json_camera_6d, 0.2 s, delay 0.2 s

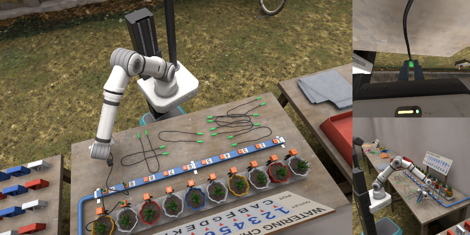R -380 122 992, -31 -6 95, -84 49 -24, 12. Base. Camera 969, -5 -52 -85
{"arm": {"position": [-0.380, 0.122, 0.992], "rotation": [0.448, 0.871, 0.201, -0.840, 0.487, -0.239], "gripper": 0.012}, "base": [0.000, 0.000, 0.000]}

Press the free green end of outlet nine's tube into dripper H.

{"arm": {"position": [-0.331, 0.122, 0.907], "rotation": [0.504, 0.850, -0.154, -0.855, 0.466, -0.229], "gripper": 0.000}, "base": [0.000, 0.000, 0.000]}
